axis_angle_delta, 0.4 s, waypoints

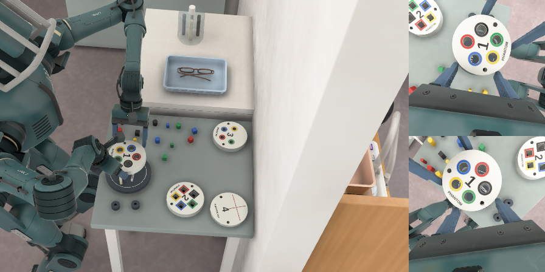R 321 -52 929, 22 34 -92, 85 -53 1, 81. L 351 54 929, 2 -41 -91, -100 -3 -1, 81. Base. Camera 616 -941 2347, -2 60 -80, 99 12 7

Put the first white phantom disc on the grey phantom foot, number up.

right position: 0.1 0.6 -0.8; rotation: 0.67 -0.35 0.65 1.5; gripper: 8.0
left position: -0.2 -0.4 -0.9; rotation: -0.75 0.09 -0.65 1.3; gripper: 8.0
base: 0.0 0.0 0.0
